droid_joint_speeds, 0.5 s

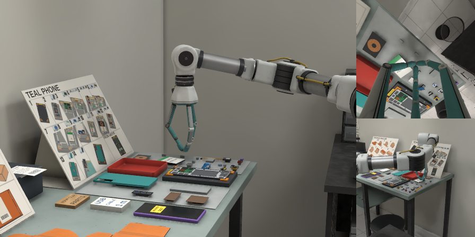R joints 105 51 -80 75 -92 102 14, 659 -311 42, 0 0 -100, -98 -18 0, 4, tips 0 -7 200, 8 5 200, -8 5 200. Torso joints 186. Base. Camera 153 1343 476, 30 -94 -19, -95 -30 0

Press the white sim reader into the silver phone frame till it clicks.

[0.00, -0.04, -0.01, 0.19, 0.04, -0.01, -1.37, 1.00, 0.000, 0.000, 0.000, 0.000, 0.000, 0.000, 0.000, 0.000, 0.000, 0.002, 0.000, 0.000, 0.000]
